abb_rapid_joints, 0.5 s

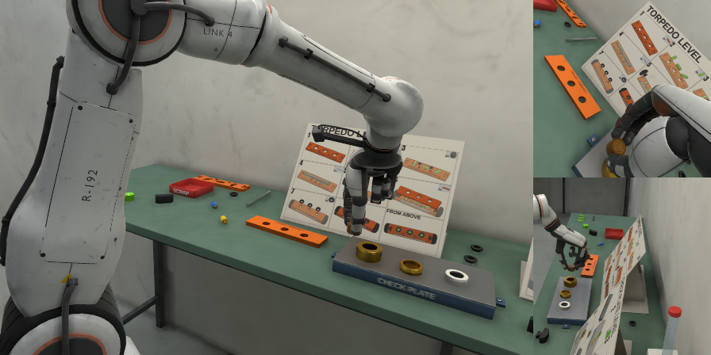R joints 7 8 101 19 60 -84, 630 39 904, 1 -2 -100, 73 68 0, 23, tips 21 43 177, 34 87 178, 8 88 177, -15 61 79, -31 60 72. Torso joints 324. Base. Camera 13 -413 1205, 60 75 -28, 79 -62 5
MoveAbsJ [7.4,7.6,100.8,19.3,59.8,-84.2], vmax, fine, tool0;
g_MoveTo 23.4;
Set_thumb [21.4,42.7,176.6];
Set_index [33.8,87.3,178.3];
Set_middle [8.3,87.6,177.1];
Set_ring [-14.7,61.4,79.4];
Set_little [-31.3,59.8,72.0];
Set_torso [323.8];
Set_base [0.0,0.0,0.0];

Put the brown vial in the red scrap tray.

MoveAbsJ [-6.2,2.3,107.1,18.8,53.3,-73.4], vmax, fine, tool0;
g_MoveTo 8.9;
Set_thumb [23.3,54.4,174.0];
Set_index [33.1,79.7,176.2];
Set_middle [8.2,83.8,175.5];
Set_ring [-15.1,61.9,79.1];
Set_little [-30.6,59.7,72.0];
